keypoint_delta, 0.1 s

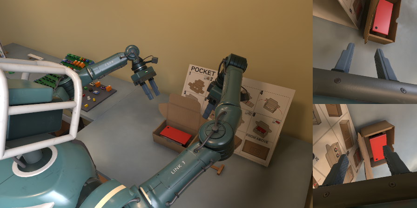R 169 568 700, -31 95 3, -57 -16 -80, 67. L -50 589 864, 41 80 -44, -56 -16 -81, 40. Base. Camera 744, -4 60 80, 100 7 0

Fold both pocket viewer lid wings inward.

R512511505497501499497500500 L500500500499500500500500500
